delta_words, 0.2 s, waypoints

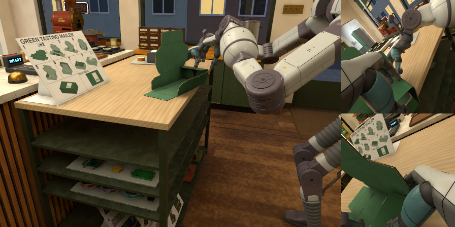R 101 304 1423, -6 51 -86, -95 23 21, 75, tips 24 10 154, 30 106 155, 6 105 154. L 198 262 1334, -16 97 17, 50 23 -83, 68, tips 21 -15 153, 30 -102 155, 5 -104 154. Base. Camera 1240, 0 39 92, 100 -1 0

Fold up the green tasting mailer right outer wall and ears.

R down 2 near 1 tipaway 0 close 3t497502500i500499500m500500500 L left 18 down 3 near 29 tipaway 3 ccw 8 open 11t500506500i500494500m501496500 B500500500
